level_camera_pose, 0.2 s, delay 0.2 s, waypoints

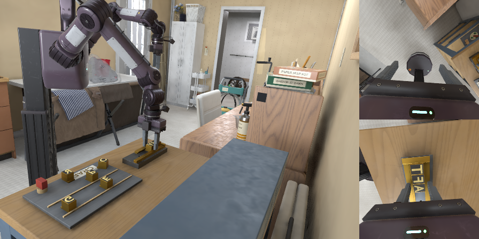R -87 410 936, -1 100 0, 87 0 -49, 44. L -127 126 1434, 0 100 0, 24 0 -97, 110. Base. Camera 456, 3 29 96, 100 -9 0
R478603484499600500587500451044 L468532609500600500524500403110 B500500500

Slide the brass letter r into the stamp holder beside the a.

R478599484500600500587500450044
